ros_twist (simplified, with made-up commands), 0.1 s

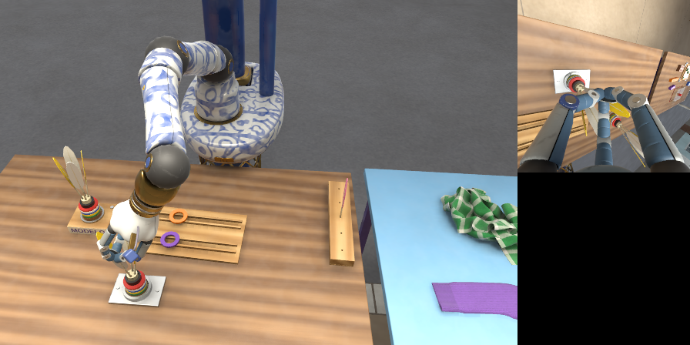R 702 -107 208, 14 -51 -85, -40 -81 42, 1, tips 0 -7 147, 7 4 147, -9 5 146. Base. Camera 1155 207 885, -72 -5 -69, -7 100 1

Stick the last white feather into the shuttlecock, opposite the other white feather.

twist: {linear: {x: 0.000, y: 0.000, z: 0.000}, angular: {x: 0.00, y: 0.00, z: 0.00}}
gripper: {position: 0.003}
thumb: {thumb_x: 0.000, thumb_y: -0.010, thumb_z: -0.005}
index: {index_x: 0.013, index_y: 0.005, index_z: 0.001}
middle: {middle_x: 0.000, middle_y: 0.000, middle_z: 0.000}
cmd_vel: {linear: {x: 0.000, y: 0.000}, angular: {z: 0.00}}
